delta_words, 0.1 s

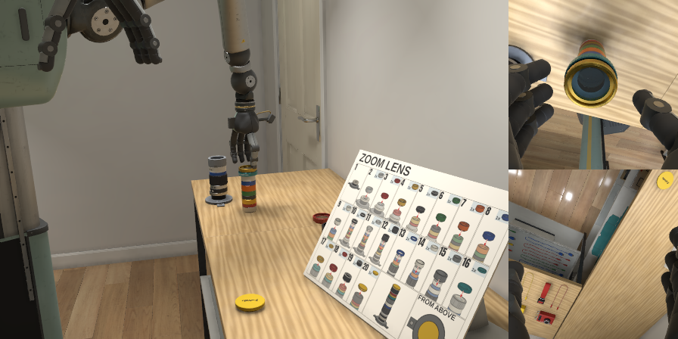R -215 15 752, 0 100 0, 77 0 64, 126, tips 0 -75 145, 23 74 147, 0 74 147, -23 74 147. L -36 352 1532, -1 100 0, 39 0 -92, 73, tips 0 46 145, 23 -45 147, 0 -45 147, -23 -45 147. Base. Camera 1363, -1 24 97, 100 5 0

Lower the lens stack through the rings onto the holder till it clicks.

R right 0 L down 17 near 1 close 3t500499500i500501500m500501500r500499500 B500500500
